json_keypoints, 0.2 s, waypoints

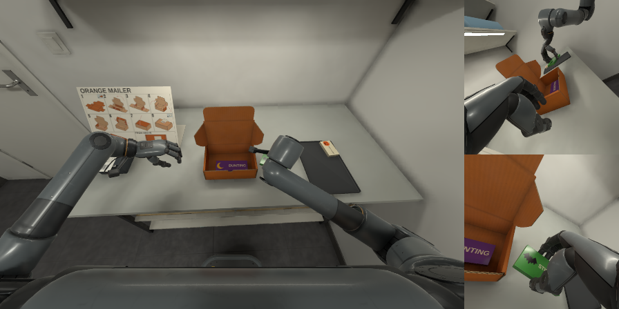R 488 -168 935, 1 0 -100, 92 -40 1, 50, tips 16 14 124, 27 80 125, 6 80 124, -16 81 121. L 476 232 947, 12 -32 -94, -32 88 -34, 29, tips 17 -24 123, 26 -70 124, 6 -70 125, -15 -70 121. Base. Head 0 52. Camera 125 0 1445, 62 0 -79, 0 -100 0
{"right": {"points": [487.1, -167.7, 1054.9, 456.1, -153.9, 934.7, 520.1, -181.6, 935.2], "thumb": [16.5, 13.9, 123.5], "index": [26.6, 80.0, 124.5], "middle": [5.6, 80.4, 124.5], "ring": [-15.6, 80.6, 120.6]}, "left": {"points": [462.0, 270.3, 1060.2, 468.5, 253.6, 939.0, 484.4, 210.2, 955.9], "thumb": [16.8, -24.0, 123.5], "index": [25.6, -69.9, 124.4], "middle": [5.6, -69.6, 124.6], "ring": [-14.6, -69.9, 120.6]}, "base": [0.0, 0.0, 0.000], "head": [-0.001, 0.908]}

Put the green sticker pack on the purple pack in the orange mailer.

{"right": {"points": [487.3, -116.8, 1055.7, 461.0, -108.1, 935.6, 513.9, -126.3, 935.7], "thumb": [18.3, 38.4, 119.3], "index": [25.7, 66.1, 122.7], "middle": [5.6, 72.4, 122.6], "ring": [-15.3, 77.3, 121.3]}, "left": {"points": [461.9, 270.1, 1060.2, 468.5, 253.7, 939.0, 484.6, 210.3, 955.8], "thumb": [16.8, -23.8, 123.5], "index": [25.5, -70.4, 124.4], "middle": [5.6, -69.7, 124.5], "ring": [-14.6, -70.0, 120.6]}, "base": [0.2, 0.0, 0.000], "head": [-0.010, 0.894]}
